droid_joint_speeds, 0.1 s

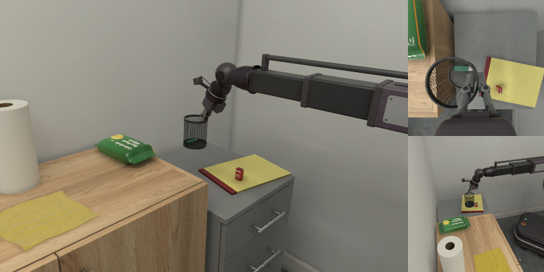R joints -48 146 146 -1 -62 1, 632 639 239, 33 34 -88, 73 -68 1, 5. Torso joints 591. Camera -459 676 601, 93 -4 -36, -3 -100 3

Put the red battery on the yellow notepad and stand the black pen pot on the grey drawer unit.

[0.00, 0.002, 0.002, 0.02, -0.02, 0.00, 1.00, -0.100]
